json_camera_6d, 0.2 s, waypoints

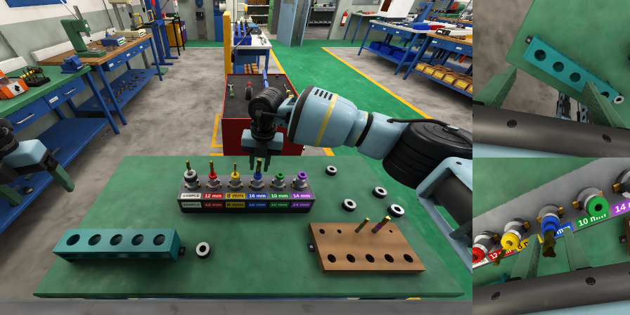R 72 28 587, 0 73 68, 99 12 -13, 32. L -439 78 420, -1 74 67, 94 -23 26, 90. Base. Head 0 42. Camera 600, 0 -74 -67
{"right": {"position": [0.072, 0.028, 0.587], "rotation": [0.172, -0.669, 0.723, 0.985, 0.117, -0.126], "gripper": 0.032}, "left": {"position": [-0.439, 0.078, 0.420], "rotation": [-0.347, -0.635, 0.691, 0.938, -0.230, 0.260], "gripper": 0.090}, "base": [0.000, 0.000, 0.000], "head": [0.000, 0.734]}

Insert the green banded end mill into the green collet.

{"right": {"position": [0.076, -0.002, 0.555], "rotation": [0.172, -0.669, 0.723, 0.985, 0.117, -0.126], "gripper": 0.032}, "left": {"position": [-0.439, 0.078, 0.420], "rotation": [-0.347, -0.635, 0.691, 0.938, -0.230, 0.260], "gripper": 0.090}, "base": [0.000, 0.000, 0.000], "head": [0.001, 0.735]}
